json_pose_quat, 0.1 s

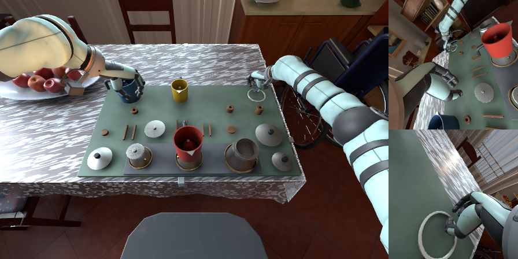R 697 -259 779, -1 0 -100, 90 43 -1, 7, tips 15 25 90, 15 54 91, 5 37 63. L 482 173 970, 0 1 -100, -50 86 1, 15, tips 12 -26 104, 18 -53 105, 4 -53 105. Head 0 49. Camera 154 0 1320, 52 0 -85, 0 -100 0
{"right": {"position": [0.697, -0.259, 0.779], "rotation": [0.004, -0.536, -0.844, 0.001], "gripper": 0.007, "thumb": [0.015, 0.025, 0.090], "index": [0.015, 0.054, 0.091], "middle": [0.005, 0.037, 0.063]}, "left": {"position": [0.482, 0.173, 0.970], "rotation": [0.001, 0.260, -0.966, -0.003], "gripper": 0.015, "thumb": [0.012, -0.026, 0.104], "index": [0.018, -0.053, 0.105], "middle": [0.004, -0.053, 0.105]}, "head": [0.001, 0.856]}

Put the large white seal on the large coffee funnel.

{"right": {"position": [0.697, -0.259, 0.772], "rotation": [0.003, -0.536, -0.844, 0.001], "gripper": 0.008, "middle": [0.005, 0.037, 0.062]}}
